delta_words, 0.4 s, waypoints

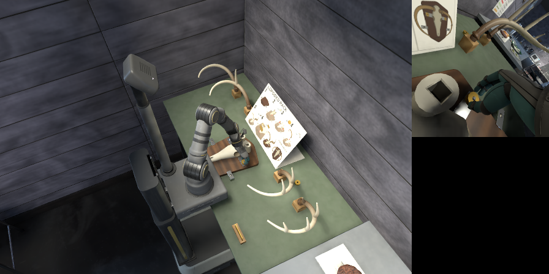R 90 1405 902, 0 100 0, 46 0 -89, 23, tips 13 20 105, 20 54 105, 5 56 105. Base. Camera 1460, -7 79 61, 100 9 0

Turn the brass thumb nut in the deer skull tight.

R right 1 up 7 near 1 tipaway 0 close 2t499503499i500501500m500499500 B500500500
